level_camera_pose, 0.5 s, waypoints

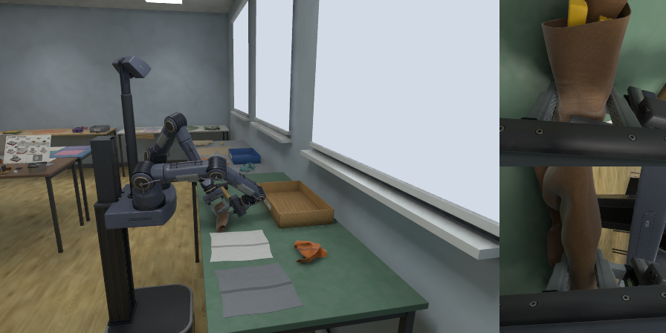R -148 649 1503, -87 50 -2, -49 -86 -9, 26. L -153 649 1538, 46 86 -21, 89 -43 16, 60. Base. Camera 688, 0 25 97, 100 0 0
R463662626413550498451414491026 L462662635546586479589457516060 B500500500

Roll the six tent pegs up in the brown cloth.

R463662626413549499451413491023 L462662635546586479589457517052 B500500499
